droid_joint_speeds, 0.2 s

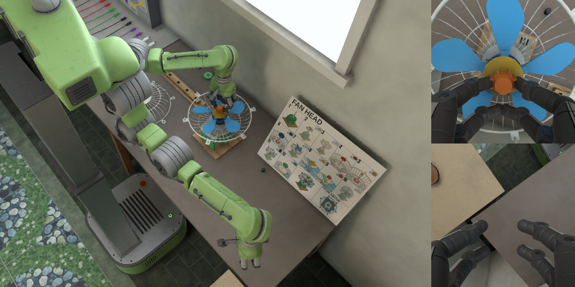R joints 85 -1 81 24 133 130 -8, 122 -669 208, 0 1 -100, 56 83 1, 36, tips 19 -26 147, 18 26 146, -18 26 147, -18 -26 147. L joints -46 19 59 23 45 -127 20, 449 -189 205, 0 0 -100, -32 95 1, 20, tips 19 18 146, 18 -18 146, -18 -6 142, -18 4 142. Torso joints 822. Base. Camera -165 -854 1350, 35 40 -84, 75 -66 0

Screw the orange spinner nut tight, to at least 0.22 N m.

[0.00, -0.01, 0.01, 0.00, 0.00, 0.00, 0.00, 0.72, 0.000, 0.000, 0.000, 0.000, 0.000, 0.000, 0.000, 0.000, 0.000, 0.000, 0.000, 0.000, -0.05, 0.16, -0.36, 0.28, 0.05, -0.09, -1.99, 0.96, -0.004, -0.031, -0.024, 0.000, 0.038, -0.035, 0.000, 0.037, -0.035, 0.000, -0.037, -0.035, 0.000, 0.000, 0.000, 0.00]
